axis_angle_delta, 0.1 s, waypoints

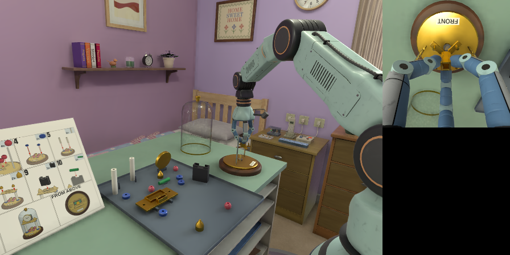R 510 -368 978, -7 -3 -100, 28 96 -5, 11, tips 0 -16 146, 13 7 146, -9 5 146. Base. Camera 11 486 1298, 66 -70 -27, -72 -69 3

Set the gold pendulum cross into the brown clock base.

position: 0.0 0.0 0.0; rotation: -0.67 -0.66 -0.34 0.1; gripper: 0.0; thumb: 0.1 1.1 -0.5; index: -0.8 -1.1 -0.6; middle: 0.2 -0.2 -0.1
